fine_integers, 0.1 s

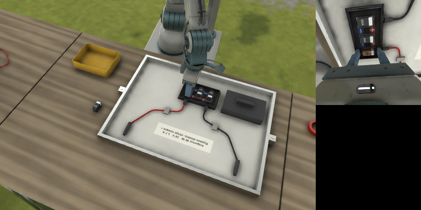R 418 159 30, 0 0 -100, 100 -7 0, 52. Camera 1059 218 782, -56 -16 -81, -30 95 2
41818,15881,3037,-22968,-21373,40,5186

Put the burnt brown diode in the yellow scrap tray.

41723,15907,3028,-22961,-21370,48,1186
